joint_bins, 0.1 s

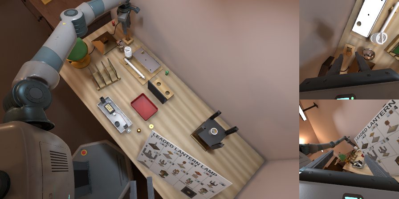R joints -15 17 3 121 -73 76 -15, 365 -83 1034, 13 99 4, 51 -3 -86, 128. L joints 41 69 -44 39 -100 78 -63, 453 848 913, 0 -1 -100, -46 -89 1, 50. Torso joints 852. Base. Camera 382 -32 1927, 10 33 -94, 98 -22 3

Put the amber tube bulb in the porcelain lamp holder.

128 128 128 128 128 128 128 255 128 124 127 120 128 124 123 100 128 128 128 128
